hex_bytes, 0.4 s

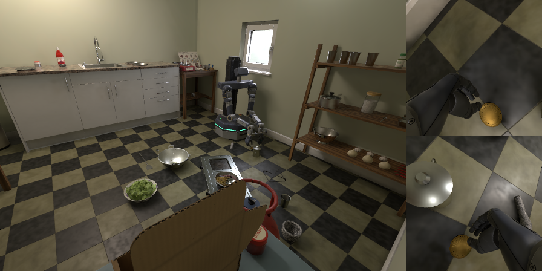R 643 1171 2147, 51 84 20, -73 54 -42, 10, tips 15 34 125, 21 59 125, 4 59 125, -13 60 122, -28 62 109. L 754 1169 2206, -46 84 -29, -76 -54 -35, 10, tips 15 -34 125, 21 -59 125, 4 -59 125, -13 -60 122, -28 -62 109. Base. Camera 1241, 1 44 90, 100 -3 0

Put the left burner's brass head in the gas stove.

7E98D29DD7F182481CE558008008008008008008008008008008008008008008008017B6A457F07F6824E4E800800800800800800800800800800800800800800800800800800
